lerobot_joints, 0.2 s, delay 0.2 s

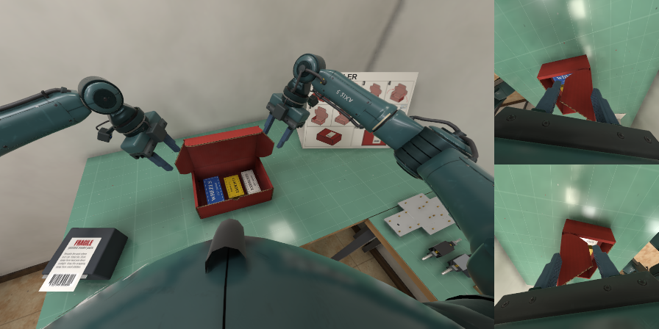R joints 69 29 -60 77 -95 95 -85, 535 -123 182, -8 34 -94, -80 -58 -14, 56. L joints 80 53 -80 104 94 -75 126, 472 177 183, 7 -33 -94, 97 -21 15, 54. Torso joints 424. Base. Head -5 49. Camera 107 -7 549, 66 -5 -75, -8 -100 0
{"right_j1.pos": 69.4, "right_j2.pos": 29.4, "right_j3.pos": -59.6, "right_j4.pos": 76.9, "right_j5.pos": -94.6, "right_j6.pos": 94.6, "right_j7.pos": -84.6, "right_grip.pos": 51, "left_j1.pos": 79.6, "left_j2.pos": 53.0, "left_j3.pos": -80.4, "left_j4.pos": 103.8, "left_j5.pos": 93.7, "left_j6.pos": -75.1, "left_j7.pos": 125.8, "left_grip.pos": 49, "t1.pos": 424.2, "forward.pos": 0.0, "left.pos": 0.0, "turn_left.pos": 0.0, "pan.pos": -4.7, "tilt.pos": 48.7}

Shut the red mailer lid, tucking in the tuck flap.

{"right_j1.pos": 70.4, "right_j2.pos": 28.0, "right_j3.pos": -59.9, "right_j4.pos": 74.6, "right_j5.pos": -94.7, "right_j6.pos": 94.8, "right_j7.pos": -90.0, "right_grip.pos": 53, "left_j1.pos": 80.9, "left_j2.pos": 52.1, "left_j3.pos": -81.5, "left_j4.pos": 102.3, "left_j5.pos": 94.3, "left_j6.pos": -74.7, "left_j7.pos": 120.4, "left_grip.pos": 53, "t1.pos": 424.1, "forward.pos": 0.1, "left.pos": 0.0, "turn_left.pos": 0.0, "pan.pos": -4.6, "tilt.pos": 48.7}
